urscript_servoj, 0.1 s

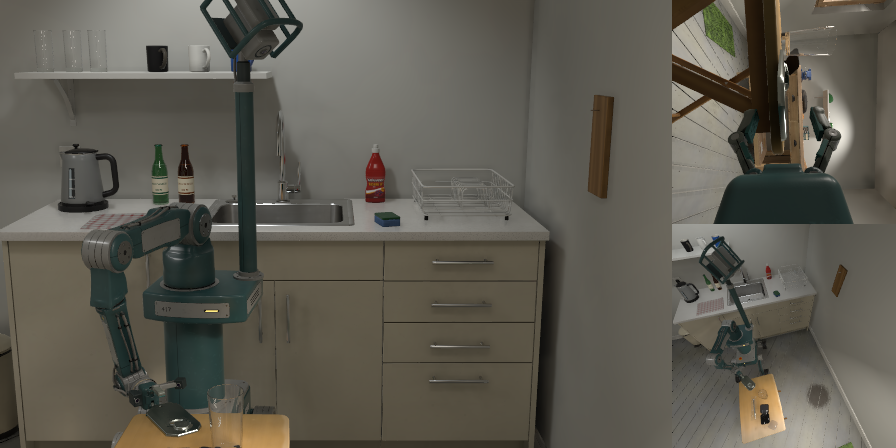R joints 14 83 113 -56 -100 76, 464 56 4, 76 65 1, -1 0 100, 56. Base. Camera 2126 636 810, -97 -10 -21, -10 99 0
servoj([0.2496, 1.4459, 1.9805, -0.9746, -1.7450, 1.3335])
rq_move(50)
set_base([0.000, 0.000, 0.0000])

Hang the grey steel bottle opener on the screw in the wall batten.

servoj([0.2505, 1.4408, 1.9872, -0.9754, -1.7446, 1.3323])
rq_move(195)
